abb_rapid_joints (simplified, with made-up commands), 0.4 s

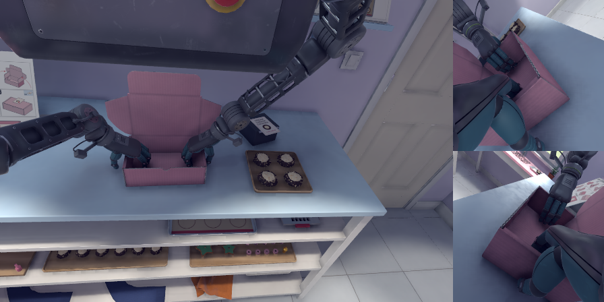R joints 55 38 -127 97 14 -9 25, 255 -96 19, 5 -1 -100, 0 100 -1, 35, tips 15 24 123, 21 74 125, 4 74 124, -12 74 121. L joints -29 15 -15 102 -138 52 88, 252 129 21, 22 4 -97, -4 100 4, 71, tips 15 -4 125, 21 -90 126, 4 -89 125, -13 -90 122. Torso joints 720. Base. Camera -376 -10 624, 74 -21 -64, -16 -98 13
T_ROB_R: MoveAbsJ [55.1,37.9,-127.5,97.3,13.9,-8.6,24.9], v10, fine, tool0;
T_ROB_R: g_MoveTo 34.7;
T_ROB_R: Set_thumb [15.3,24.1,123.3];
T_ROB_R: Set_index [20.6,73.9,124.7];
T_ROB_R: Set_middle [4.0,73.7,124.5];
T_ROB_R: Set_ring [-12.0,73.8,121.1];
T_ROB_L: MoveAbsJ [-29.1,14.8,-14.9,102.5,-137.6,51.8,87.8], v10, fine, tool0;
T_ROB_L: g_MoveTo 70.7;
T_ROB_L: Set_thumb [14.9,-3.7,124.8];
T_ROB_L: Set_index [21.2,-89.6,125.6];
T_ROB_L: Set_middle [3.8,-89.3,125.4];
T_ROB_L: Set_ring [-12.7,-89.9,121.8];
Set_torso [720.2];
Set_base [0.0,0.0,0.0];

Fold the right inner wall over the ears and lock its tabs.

T_ROB_R: MoveAbsJ [52.5,40.5,-124.5,97.8,11.1,-7.8,23.7], v30, fine, tool0;
T_ROB_R: g_MoveTo 12.7;
T_ROB_R: Set_thumb [16.3,39.0,120.2];
T_ROB_R: Set_index [20.6,65.5,123.4];
T_ROB_R: Set_middle [4.0,66.5,123.2];
T_ROB_R: Set_ring [-12.0,72.9,121.1];
T_ROB_L: MoveAbsJ [-29.1,14.6,-15.0,102.2,-138.6,51.6,88.1], v10, fine, tool0;
T_ROB_L: g_MoveTo 71.5;
T_ROB_L: Set_thumb [15.0,-3.7,124.8];
T_ROB_L: Set_index [21.7,-91.8,126.3];
T_ROB_L: Set_middle [3.8,-89.5,125.4];
T_ROB_L: Set_ring [-12.7,-90.1,121.8];
Set_base [-0.1,-0.1,0.0];
